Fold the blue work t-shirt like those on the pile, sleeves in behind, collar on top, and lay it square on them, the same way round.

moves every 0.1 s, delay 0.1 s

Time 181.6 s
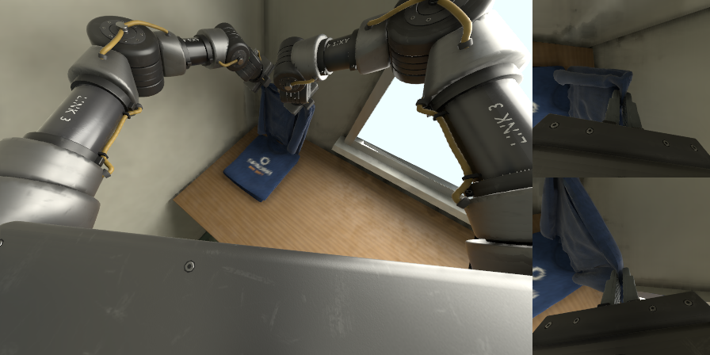C560 R536607398530568566562433540007e558525326 L501607428530569566563433541007e437542341 E506560

R511503516504499497500e507514503 L509502515504499497500
R511502516503499498500e507512503 L509503514503499498500
R511503515503499498500e505510502 L509504513503499498500
R510502514503500498500e503509501 L509502513503500498500
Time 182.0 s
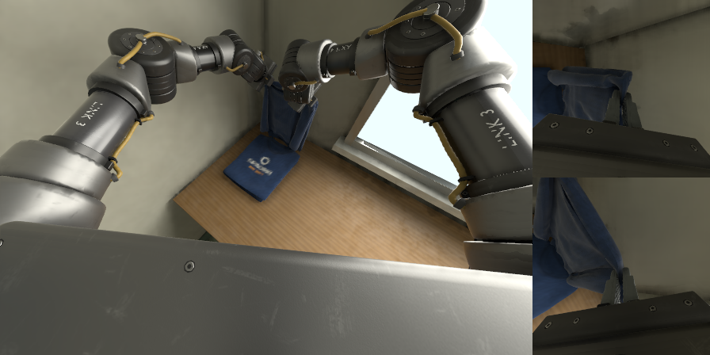C560 R541608405532564570559429538007e560530327 L505608434532564570559429538007e443546340 E506560

R509503512503500498500e502511502 L507503511503500498500
R507502510502500498500e503511502 L506501509503500498500
R506501509502500498500e504510501 L504501508
R505501506 L504502505
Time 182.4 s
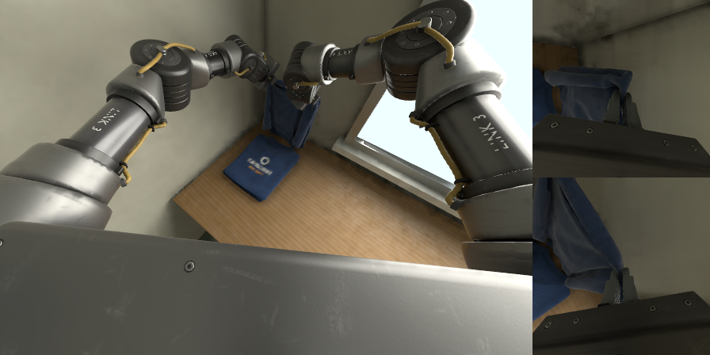C560 R544609410533561572557426536007e561534328 L508609439533561572558426535007e449550340 E506560

R503501503 L503501504501500499500
R502500501
hold
L500499499
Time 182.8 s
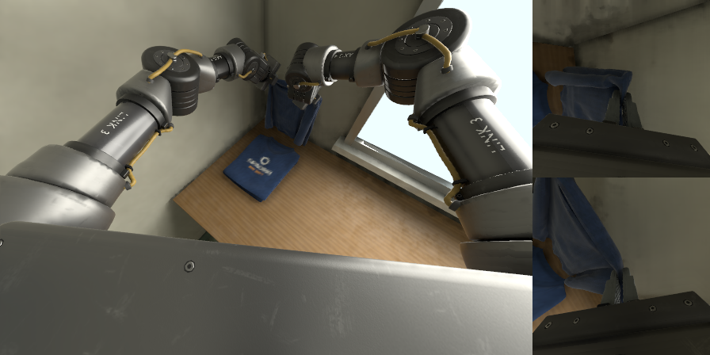C560 R545610412534560573557425535007e562536328 L509610440534560573557425535007e452552339 E506560

hold
hold
hold
R500499500
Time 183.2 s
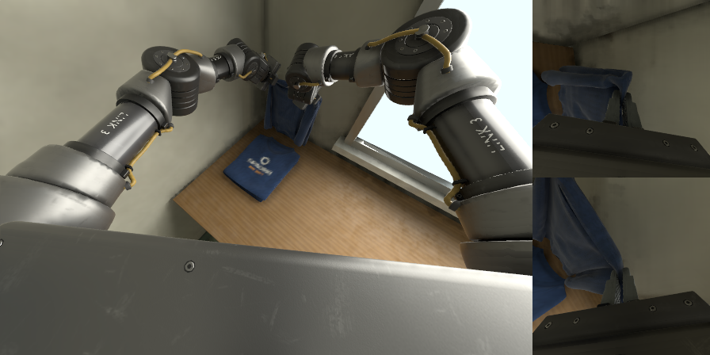C560 R546610412534560573557425535007e562536328 L509610440534559573557425535007e452552339 E506560

hold
hold
hold
hold
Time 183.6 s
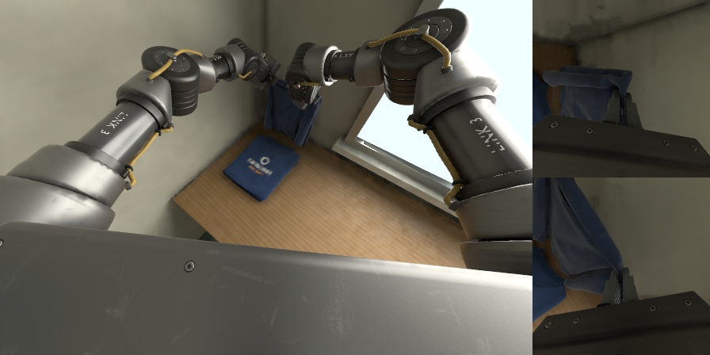C560 R545610412534560573557425535007e562536328 L509610440534559573557425535007e452552339 E506560

hold
hold
hold
hold
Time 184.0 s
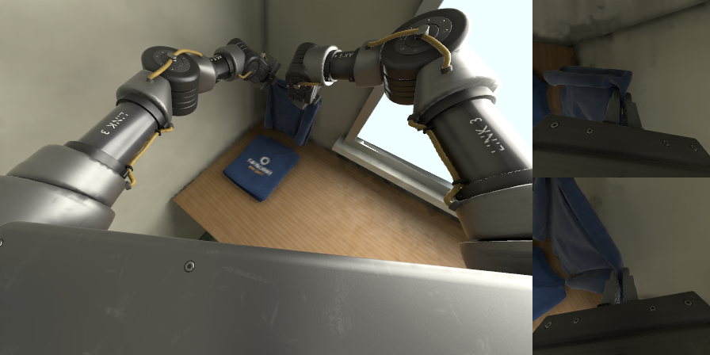C560 R545610412534560573557425535007e562536328 L509610440534559573557425535007e452552339 E506560

hold
hold
hold
hold
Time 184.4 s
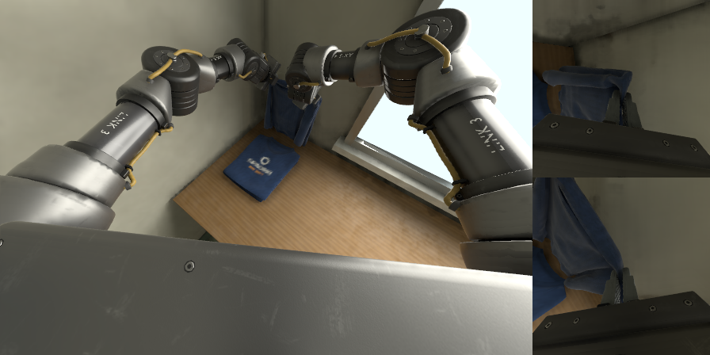C560 R545610412534560573557425535007e562536328 L509610440534559573557425535007e452552339 E506560

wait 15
Le498505500
Le497509500
Le496513500
Le497514500
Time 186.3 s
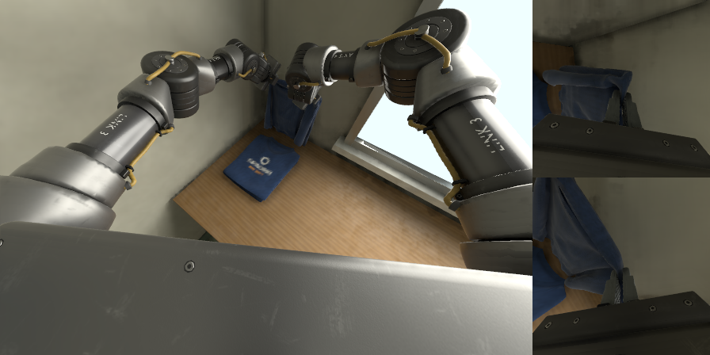C560 R545610412534560573557425535007e562536328 L509610440534560573557425535007e451554339 E506560

Le497515499
L500499500e497515498
Le498515498
Le499515498
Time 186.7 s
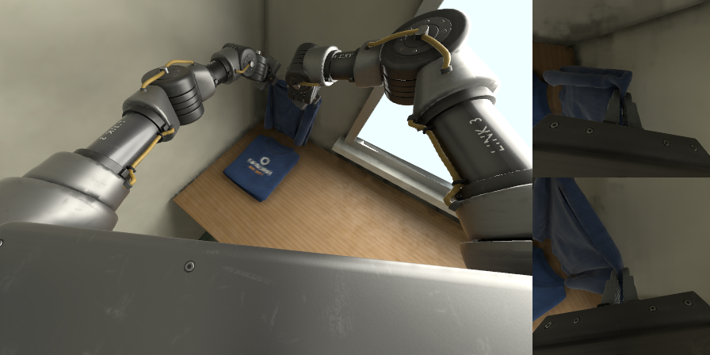C560 R545610412534560573557425535007e562536328 L509610440534560573557425535007e450559339 E506560

Le498515497
Le499516497
Le500516497
Le501516496
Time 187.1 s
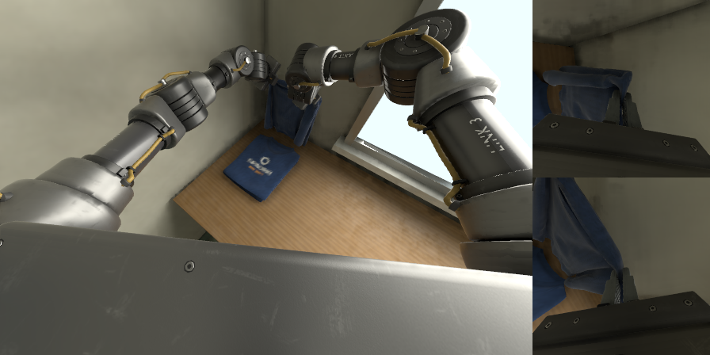C560 R545610412534560573557425535007e562536328 L509610440534560573557425535007e450564338 E506560

Le502517496
Le502517495
Le504517495
hold
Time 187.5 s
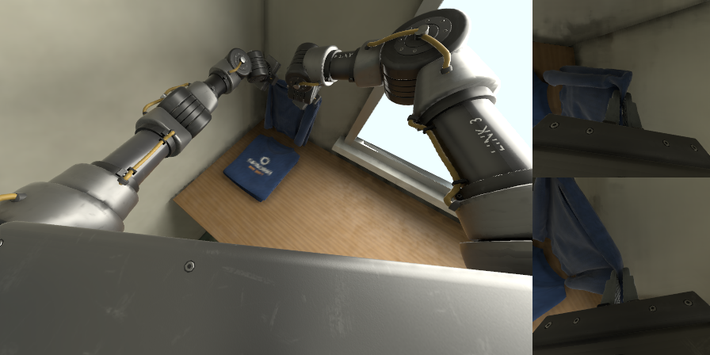C560 R545610412534560573557425535007e562536328 L509610440534560573557425535007e451571336 E506560

hold
hold
hold
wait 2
R502505502502500499500 L501505502501500499500
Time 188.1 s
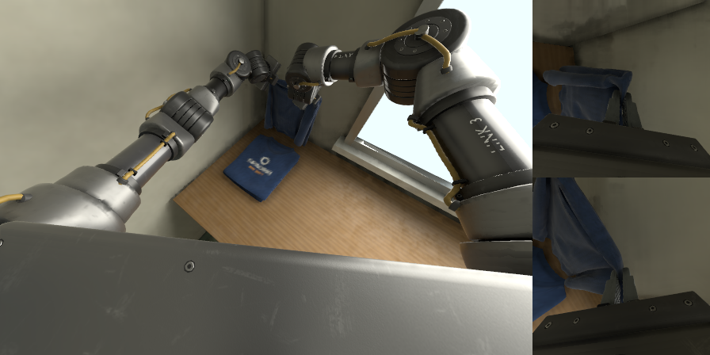C560 R545610412534560573557425535007e562536328 L509610440534560573557425535007e451573335 E506560

R504512504503501498500 L503511504502501498500
R505519505503501497500e496521500 L505518506503501498500
R504521506503501498500e498525502 L505521506503501498500
R503520503e501522501 L503521503
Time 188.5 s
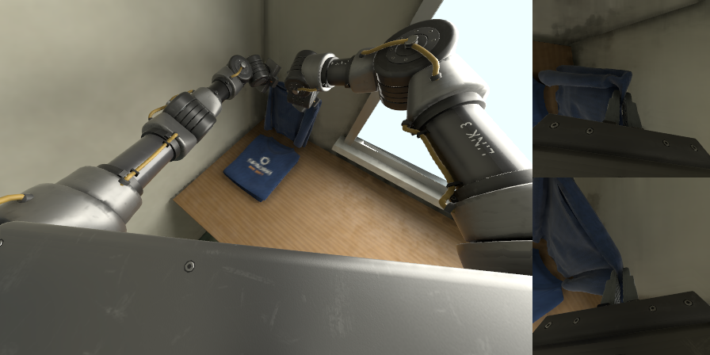C560 R546613414535557574555423533007e561540328 L510613442536558574556424533007e454573335 E506560

R502517500 L501517500e510502496
R500514497 L499515498
R497511496 L497511497
R494511492 L494511493
